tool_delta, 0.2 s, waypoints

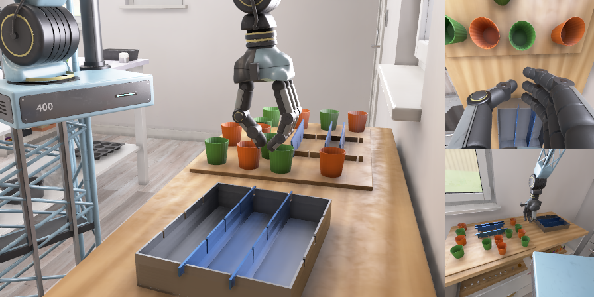R 90 243 875, 9 99 -4, 93 -10 -35, 8, tips 0 -17 176, 30 15 178, 0 15 178, -30 15 178. Camera 356, 0 29 96, 100 0 0

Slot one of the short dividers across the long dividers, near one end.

R559499501500501498499t500500500i500499500m500500500r500500500
